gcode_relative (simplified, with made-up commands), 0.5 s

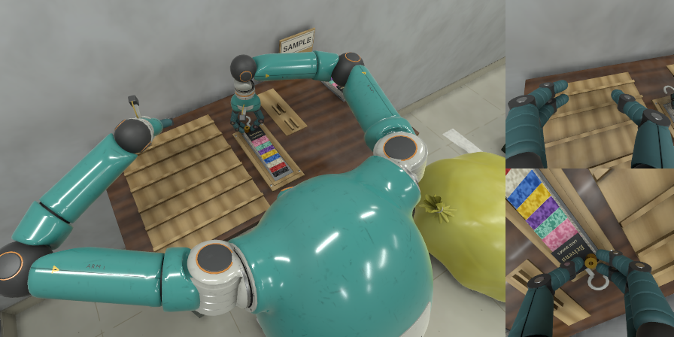R 498 -86 60, 0 -1 -100, 58 82 -1, 18, tips 0 -18 146, 12 17 147, -12 17 147. L 558 193 185, 72 -23 -65, -30 -95 0, 63, tips 0 41 146, 12 -40 147, -12 -40 146. Base. Camera -96 240 811, 49 -28 -83, -53 -85 -3

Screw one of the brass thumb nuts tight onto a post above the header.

T1 G91 G1 X-1.5 Y-0.3 Z-0.2 A0.0 B0.0 C-8.0 S6.5
T1 M100 (thumb) 0.0 6.1 0.0
T1 M100 (index) 0.0 -5.1 0.0
T1 M100 (middle) 0.0 -4.4 0.1
T2 G91 G1 X0.0 Y0.0 Z0.0 A0.0 B0.0 C0.0 S63.6
